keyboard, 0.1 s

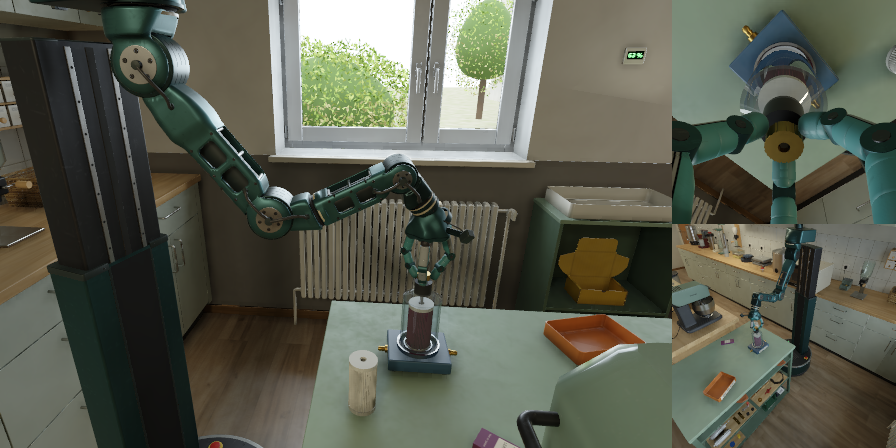R 194 421 797, 1 100 0, -98 1 -20, 28, tips 0 -22 151, 18 11 151, -20 12 152. Base. Camera 640, 0 35 94, 100 0 0

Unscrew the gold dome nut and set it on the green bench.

> x1 thumb 0 -1 1 index 0 0 1
